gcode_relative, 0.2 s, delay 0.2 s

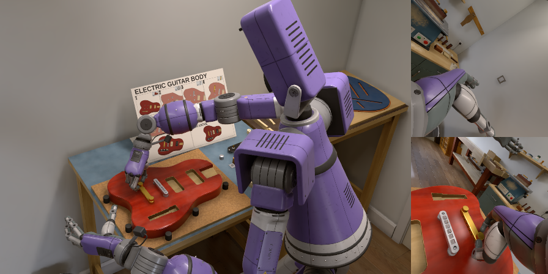R 547 54 67, -1 0 -100, -13 99 0, 10, tips 18 29 107, 17 66 108, 7 43 74, -10 40 66. L 430 432 309, 72 -70 0, -69 -71 12, 96, tips 15 12 123, 21 -106 124, 4 -106 125, -13 -107 122. Base. Camera -185 1080 1181, 35 -74 -58, -89 -46 5

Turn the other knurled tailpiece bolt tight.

T1 G91 G1 X0.1 Y-0.4 Z0.0 A0.0 B0.0 C-0.9 S3.0
T1 M100 (thumb) 0.0 1.5 0.0
T1 M100 (index) 0.6 -3.5 0.1
